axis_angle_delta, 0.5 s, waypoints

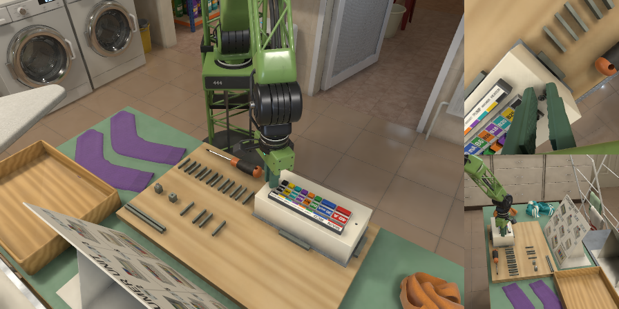R 832 120 93, 0 0 -100, -91 -42 0, 14. Base. Camera 1437 63 720, -75 -5 -66, -4 100 -3

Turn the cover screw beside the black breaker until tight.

position: 0.2 0.2 -0.1; rotation: 0.00 0.00 1.00 29.7
base: 0.0 0.0 0.0
